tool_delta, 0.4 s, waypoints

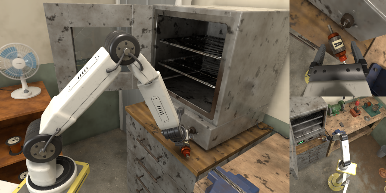R 181 537 683, 39 67 63, 92 -27 -28, 67. Camera 610, 1 45 89, 100 -3 0

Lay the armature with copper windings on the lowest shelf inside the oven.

R465495532510520501500
